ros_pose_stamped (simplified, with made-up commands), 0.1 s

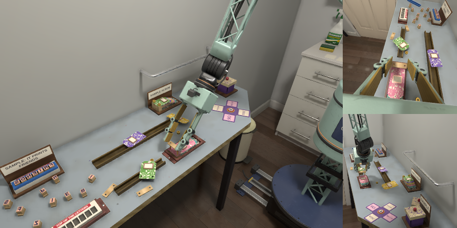R 757 -485 82, 63 -1 -77, -2 -100 0, 58. Camera 1249 4 726, -56 -58 -59, -72 69 1
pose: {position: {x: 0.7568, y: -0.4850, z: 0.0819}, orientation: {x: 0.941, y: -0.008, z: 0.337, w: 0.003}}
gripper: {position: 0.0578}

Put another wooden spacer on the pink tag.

pose: {position: {x: 0.7568, y: -0.4850, z: 0.0789}, orientation: {x: 0.941, y: -0.008, z: 0.337, w: 0.003}}
gripper: {position: 0.0534}
